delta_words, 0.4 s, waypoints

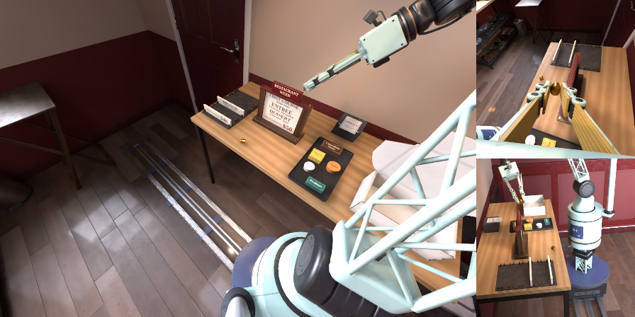R 282 318 587, -65 73 20, 51 23 83, 25. Base. Camera 1475, 0 81 59, 100 0 0

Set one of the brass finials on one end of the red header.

R right 44 down 31 near 1 tipaway 16 ccw 14 tipleft 11 close 24 B500500500
